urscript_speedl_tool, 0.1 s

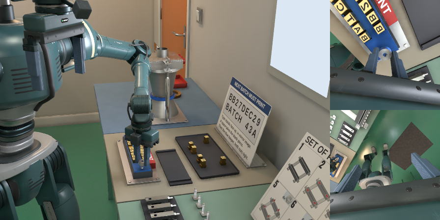R -202 228 736, 0 100 0, -46 0 -89, 110. L -75 680 1203, 0 100 0, 85 0 -53, 27. Base. Camera 749, 0 38 93, 100 0 0

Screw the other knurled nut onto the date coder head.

speedl(in_tool([0.000, 0.000, 0.000, 0.00, 0.00, 0.00]), a=5) # right
rq_move(0) # right
speedl(in_tool([-0.006, -0.004, 0.011, 0.00, 0.00, 0.00]), a=5) # left
rq_move(254) # left
set_base([0.000, 0.000, 0.00])
